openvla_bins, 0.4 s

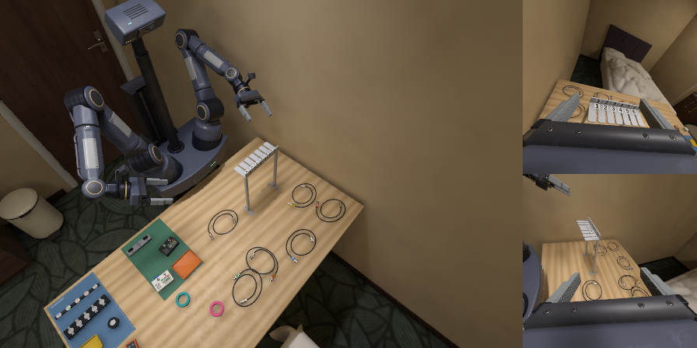R -341 62 1016, 87 4 50, 41 52 -75, 110. L -10 -252 1221, 52 83 -21, -73 30 -61, 110. Base. Camera 1271, -1 -60 -80

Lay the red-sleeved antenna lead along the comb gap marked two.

128 129 128 128 128 128 255 128 129 127 128 128 128 255 166 103 112
